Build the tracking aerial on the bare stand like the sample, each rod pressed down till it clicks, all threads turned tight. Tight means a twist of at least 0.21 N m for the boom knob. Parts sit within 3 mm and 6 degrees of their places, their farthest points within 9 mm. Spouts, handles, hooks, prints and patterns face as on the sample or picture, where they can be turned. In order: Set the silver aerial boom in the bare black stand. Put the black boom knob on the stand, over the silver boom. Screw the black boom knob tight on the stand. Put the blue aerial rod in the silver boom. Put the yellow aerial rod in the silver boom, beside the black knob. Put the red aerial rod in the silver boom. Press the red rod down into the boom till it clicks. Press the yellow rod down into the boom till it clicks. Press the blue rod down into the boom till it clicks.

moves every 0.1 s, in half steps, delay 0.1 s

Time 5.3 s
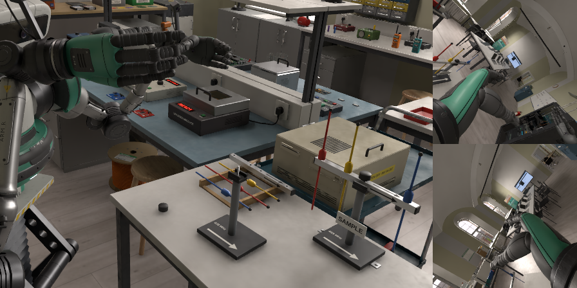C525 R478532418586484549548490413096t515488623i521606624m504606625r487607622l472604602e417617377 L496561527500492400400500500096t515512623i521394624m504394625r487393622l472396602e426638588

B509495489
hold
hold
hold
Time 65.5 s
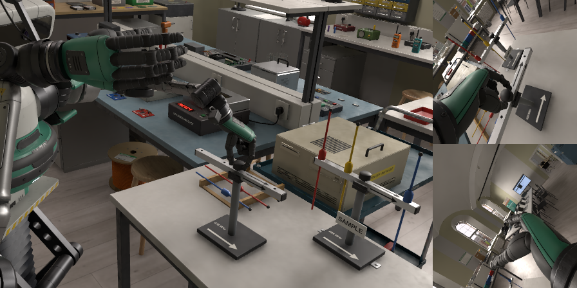C525 R478531415587484547546490412096t515488623i521606624m504606625r487607622l472604602e417617375 L522637528500600500400500494006t501469624i529441625m507456569r490458562l479460556e443605592

Lt496501500i505498500
Lt497502500i503496500
Lt504506500i497493500
Lt512508500i489491500
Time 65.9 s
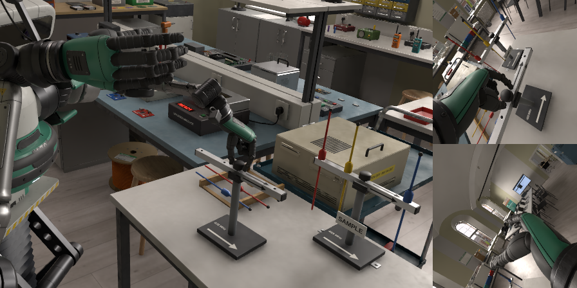C525 R478531415587484548546490412096t515488623i521606624m504606625r487607622l472604602e417617375 L522637529500600500400500494010t498472624i532437625m507456569r490458562l479460556e443605592

Lt518508500i484493500
Lt515504499i486497499
Lt508496499i493505499
Lt503487497i499513497
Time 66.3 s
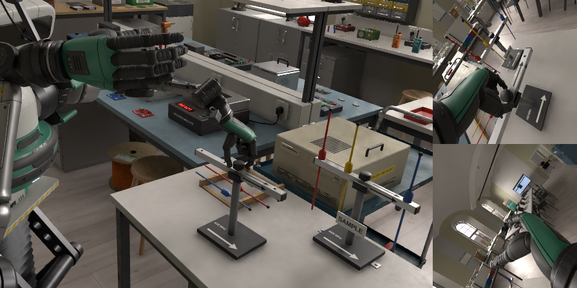C525 R478531415587484547546490412096t515488623i521606624m504606625r487607622l472604602e417617375 L522637529500600500400500494019t516477624i515432625m507456569r490458562l479460556e443605592

Lt501482496i502518496
Lt497484497i503517496
hold
Lt496483496i504517495
Lt497482495i504517494
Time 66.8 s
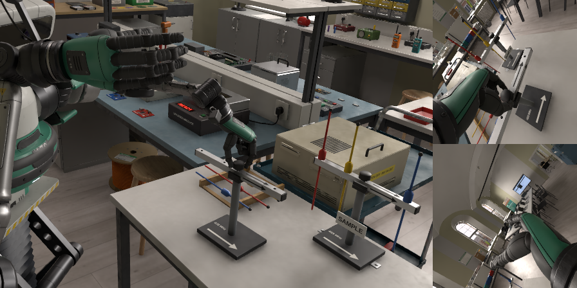C525 R478531415587484547546490412096t515488623i521606624m504606625r487607622l472604602e417617375 L522637529500600500400500494015t514475624i516434625m507456569r490458562l479460556e443605592

Lt497481496i504518494
Lt498480496i503518494
Lt499479497i502518495
Lt501479497i500518495
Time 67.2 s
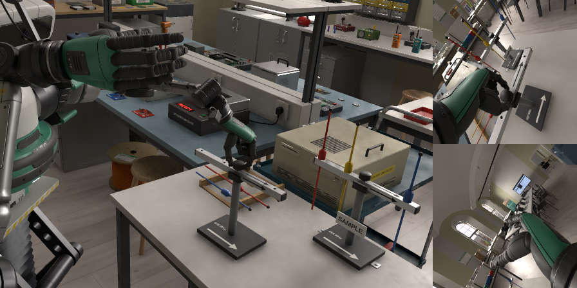C525 R478531415587484547546490412096t515488623i521606624m504606625r487607622l472604602e417617375 L522637528500600500400500494011t506473624i524437625m507456569r490458562l479460556e443605592

Li498518495
Lt497497500i504502500
Lt496500500i505499500
Lt496501500i504497500
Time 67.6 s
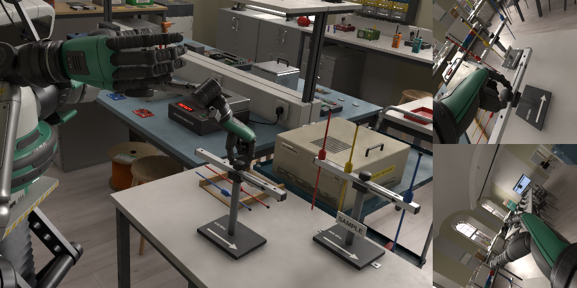C525 R478531415587484547546490412096t515488623i521606624m504606625r487607622l472604602e417617375 L522637529500600500400500494006t499470624i531441625m507456569r490458562l479460556e443605592

Lt501504500i500495500
Lt509508500i492492500
Lt516509500i485492500
Lt517506500i484494500
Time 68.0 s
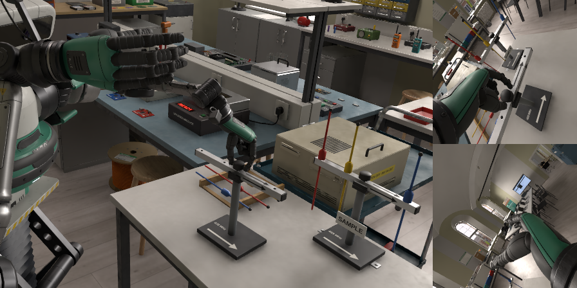C525 R478531415587484547546490412096t515488623i521606624m504606625r487607622l472604602e417617375 L522637529500600500400500494015t503475625i528433625m507456569r490458562l479460556e443605592

Lt511499499i490501499
Lt505490498i497510498
Lt502483496i502517496
Lt497483496i502518495
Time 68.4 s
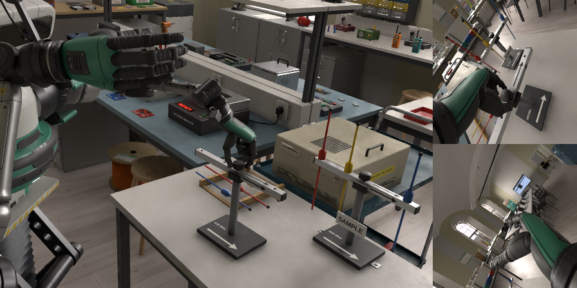C525 R478531415587484547546490412096t515488623i521606624m504606625r487607622l472604602e417617375 L522637529500600500400500494016t517475624i515433625m507456569r490458562l479460556e443605592

Li503517495
Lt496484496
Lt497483496i504517495
Lt497482496i504518495
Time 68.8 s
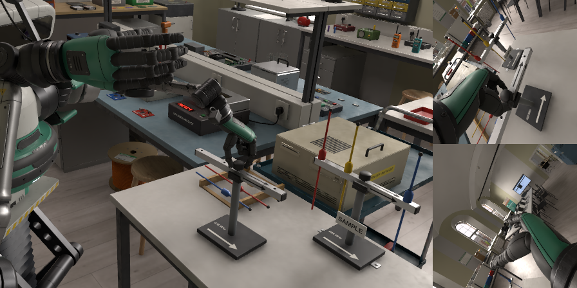C525 R478531415587484547546490412096t515488623i521606624m504606625r487607622l472604602e417617375 L522637528500600500400500494015t513475624i517434625m507456569r490458562l479460556e443605592

Lt498481496i505518495
Lt499479497i504518495
Lt501479497i501518495
Lt503479497i498518495
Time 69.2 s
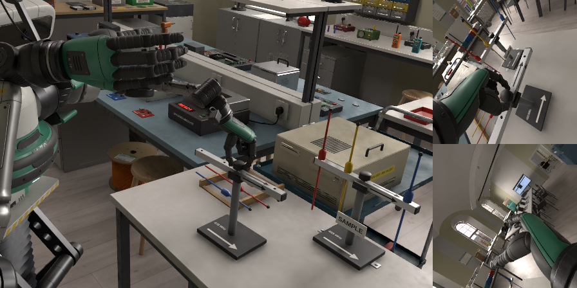C525 R478531415587484547546490412096t515488623i521606624m504606625r487607622l472604602e417617375 L522637529500600500400500494009t504472624i527438625m507456569r490458562l479460556e443605592

Lt496496500i503503500
Lt496499500i503500500
Lt496501500i503497500
Lt499503500i502496500
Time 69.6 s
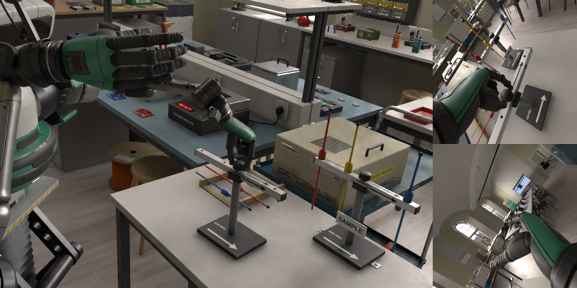C525 R478531415587484547546490412096t515488623i521606624m504606625r487607622l472604602e417617375 L522637529500600500400500494006t498470624i532441625m507456569r490458562l479460556e443605592

Lt506507500i496493500
Lt514509500i488491500
Lt518507500i483493500
Lt514502499i487498499
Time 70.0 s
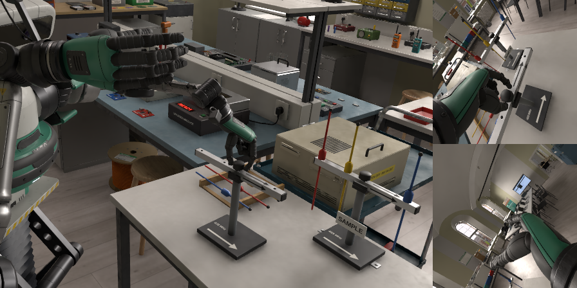C525 R478531415587484547546490412096t515488623i521606624m504606625r487607622l472604602e417617375 L522637529500600500400500494018t507477625i525431625m507456569r490458562l479460556e443605592

Lt507494499i494507499
L500500500t502486497i500515497
Lt501482496i502518496
Lt497484496i503517495
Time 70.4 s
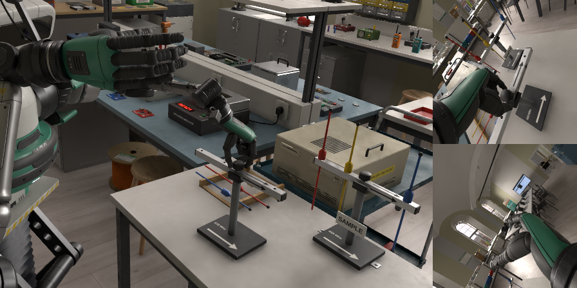C525 R478531415587484547546490412096t515488623i521606624m504606625r487607622l472604602e417617375 L522637529500600500400500494015t517475624i515434625m507456569r490458562l479460556e443605592

Lt496484496
Lt496483496i504517495
Lt496482496i504518495
Lt497481496i505518494
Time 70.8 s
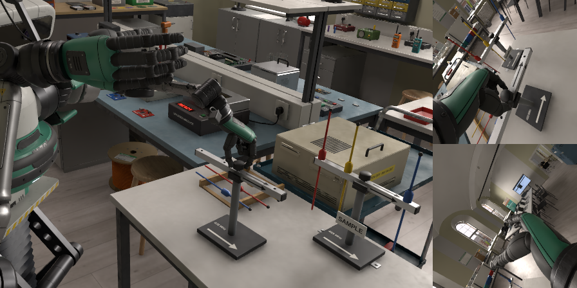C525 R478531415587484547546490412096t515488623i521606624m504606625r487607622l472604602e417617375 L522637528500600500400500494014t511475624i519435625m507456569r490458562l479460556e443605592

Lt498480496i503518494
Lt500479496i502518494
Lt502479497i499518495
Li497518495
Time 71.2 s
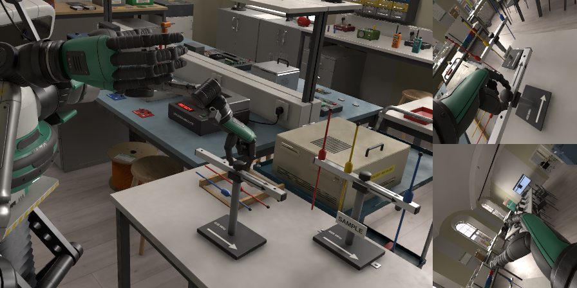C525 R478531415587484547546490412096t515488623i521606624m504606625r487607622l472604602e417617375 L522637529500600500400500494007t502470624i529440625m507456569r490458562l479460556e443605592

Lt497498500i503501500
Lt496501500i504498500
Lt496502500i503496500
Lt502505500i498494500
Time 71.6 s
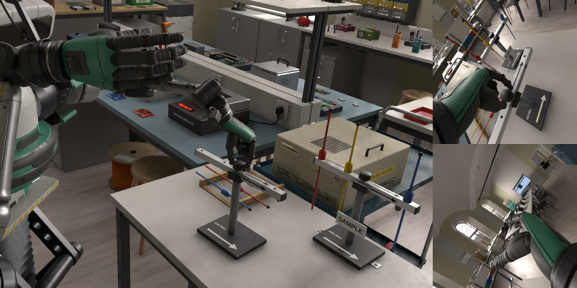C525 R478531415587484548546490412096t515488623i521606624m504606625r487607622l472604602e417617375 L522637529500600500400500494008t497470624i533439625m507456569r490458562l479460556e443605592

Lt510508500i490492500
Lt517508500i484492500
Lt516506500i485495500
Lt510498499i492503499
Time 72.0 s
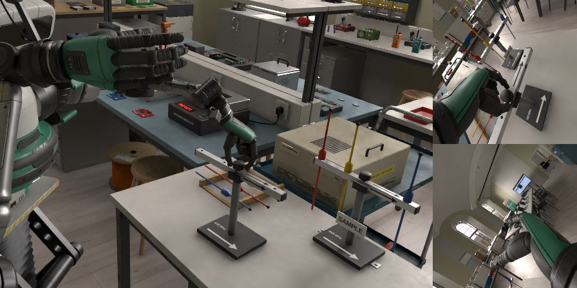C525 R478531415587484547546490412096t515488623i521606624m504606625r487607622l472604602e417617375 L522637529500600500400500494021t513479624i518430625m507456569r490458562l479460556e443605592

Lt504488498i498512498
Lt501482496i502518496
Lt497484497i503517496
Lt497484496i503517495
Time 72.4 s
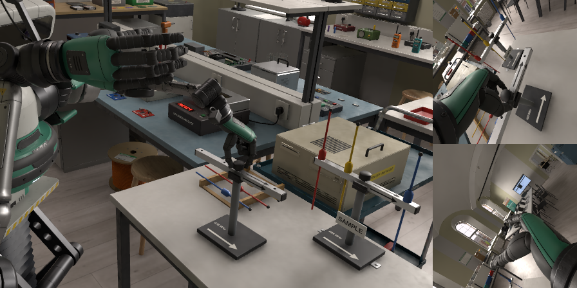C525 R478531415587484547546490412096t515488623i521606624m504606625r487607622l472604602e417617375 L522637529500600500400500494015t516475624i515434625m507456569r490458562l479460556e443605592

Lt497484496i504517495
Lt497483496i504517495
Lt497481496i505518494
Lt498480496i504518494
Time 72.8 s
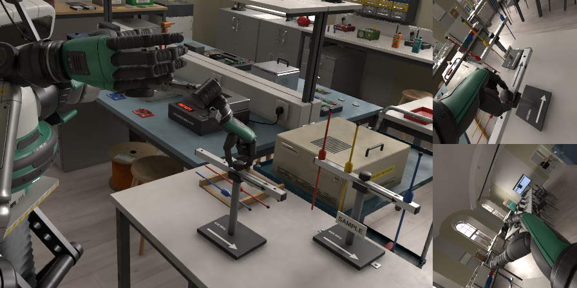C525 R478531415587484547546490412096t515488623i521606624m504606625r487607622l472604602e417617375 L522637529500600500400500494014t510474624i520435625m507456569r490458562l479460556e443605592

Lt499479496i502519494
Lt501479497
Lt503480497i497518495
Lt497497500i504503500
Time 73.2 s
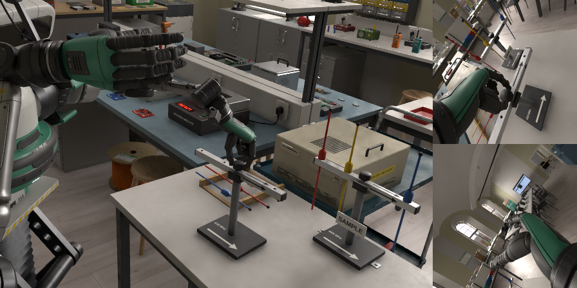C525 R478531415587484547546490412096t515488623i521606624m504606625r487607622l472604602e417617375 L522637528500600500400500494007t501470624i528440625m507456569r490458562l479460556e443605592

Lt496499500i505500500
Lt496501500i504498500
Lt500503500i501496500
Lt507507500i494492500
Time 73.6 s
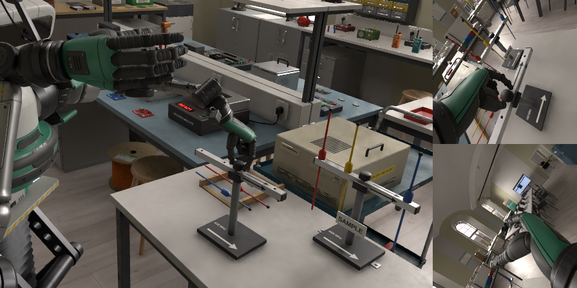C525 R478531415587484548546490412096t515488623i521606624m504606625r487607622l472604602e417617375 L523637529500600500400500494008t497471624i533438625m507456569r490458562l479460556e443605592

Lt515509500i486491500
Lt517507500i483494500
Lt513501499i489500499
Lt506492498i496509498
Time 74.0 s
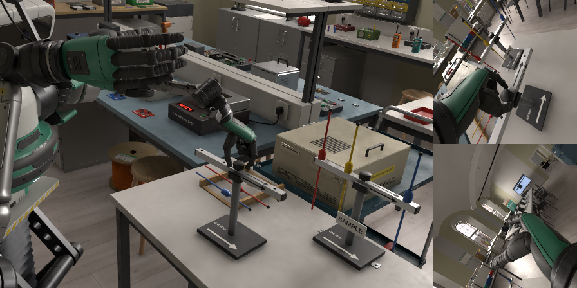C525 R478531415587484547546490412096t515488623i521606624m504606625r487607622l472604602e417617375 L522637529500600500400500494020t515478624i516430625m507456569r490458562l479460556e443605592

Lt502484497i501516497
Lt501482496i503518496
Lt497484497
Lt496484496
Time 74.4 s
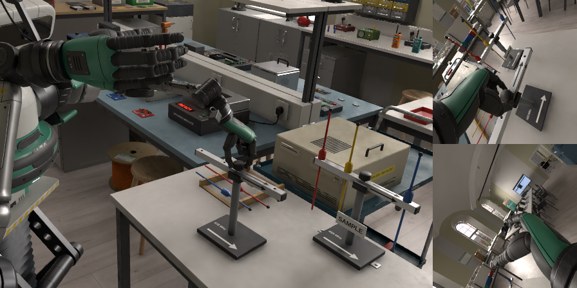C525 R478531415587484547546490412096t515488623i521606624m504606625r487607622l472604602e417617375 L522637529500600500400500494015t516475624i516434625m507456569r490458562l479460556e443605592

Lt496483496i504517495
Lt496482496
Lt497481496i504518494
Lt498479496i503518494
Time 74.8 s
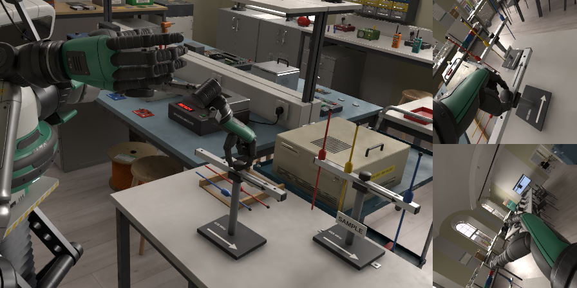C525 R478531415587484547546490412096t515488623i521606624m504606625r487607622l472604602e417617375 L522637528500600500400500494013t509474624i521435625m507456569r490458562l479460556e443605592

Li501519494
Lt502479497i499518495
Lt504480497i497517495
Lt495497500i504501500
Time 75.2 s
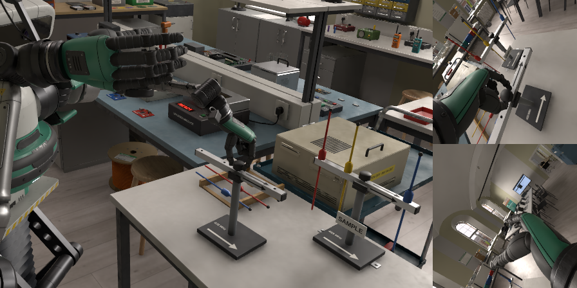C525 R478531415587484547546490412096t515488623i521606624m504606625r487607622l472604602e417617375 L522637529500600500400500494006t501470624i530441625m507456569r490458562l479460556e443605592

Lt495501500i504497500
L502502501t497503500
Lt504506500i497493500
Lt512508500i489492500
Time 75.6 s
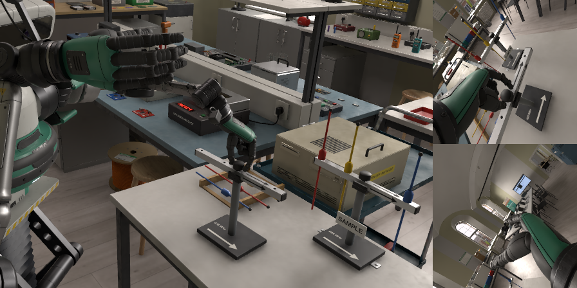C525 R478531415587484548546490412096t515488623i521606624m504606625r487607622l472604602e417617375 L523638529500600500400500494010t498472624i533437625m507456569r490458562l479460556e443605592

Lt517508500i483492500
Lt515504500i486497500
Lt509496499i493505499
Lt503487497i499513497
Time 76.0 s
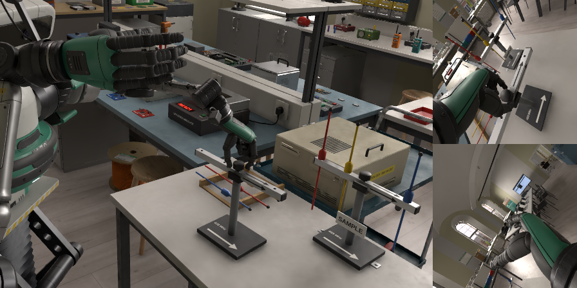C525 R478531415587484547546490412096t515488623i521606624m504606625r487607622l472604602e417617375 L522638529500600500400500494019t517478624i515431625m507456569r490458562l479460556e443605592

Lt501482496i502518496
Lt497484496i503517496
Lt496484496
Lt496483496i504517495
Lt496482496i504517494
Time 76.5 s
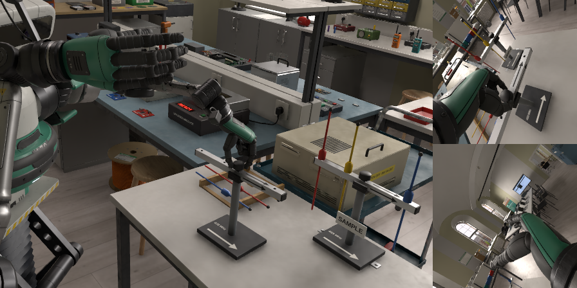C525 R478531415587484547546490412096t515488623i521606624m504606625r487607622l472604602e417617375 L522638528500600500400500494015t514475624i516435625m507456569r490458562l479460556e443605592

Lt497481496i504517494
Lt498480496i503518494
Lt499479497
Lt501479497i500518495
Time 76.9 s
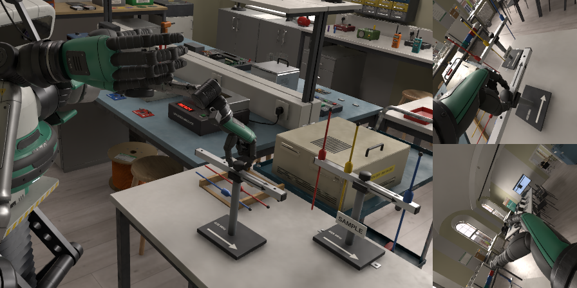C525 R478531415587484547546490412096t515488623i521606624m504606625r487607622l472604602e417617375 L522638528500600500400500494011t506473624i525438625m507456569r490458562l479460556e443605592

Lt503479497
Lt496496499i504502500
Lt495500499i503498500
Lt495501500i503496500
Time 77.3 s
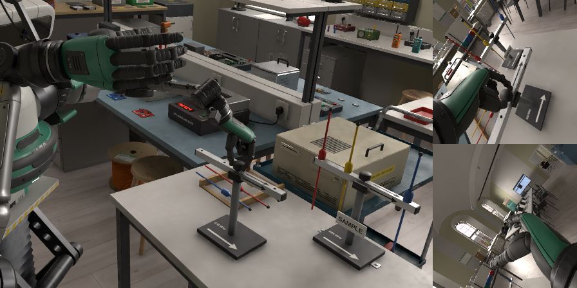C525 R478531415587484548546490412096t515488623i521606624m504606625r487607622l472604602e417617375 L522638528500600500400500494006t500470624i531441625m507456569r490458562l479460556e443605592

Lt500504500i499495500
Lt509508500i492492500
Lt516509500i485492500
Lt517506500i484494500
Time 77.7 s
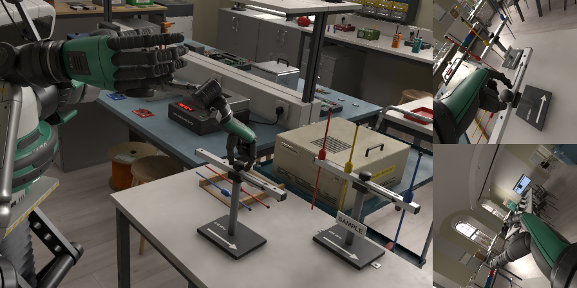C525 R478531415587484548546490412096t515488623i521606624m504606625r487607622l472604602e417617375 L523638529500600500400500494015t503475624i527433625m507456569r490458562l479460556e443605592

Lt511499499i490501499
Lt505490498i497510498
Lt502483497i502517497
Lt498483496i503518496
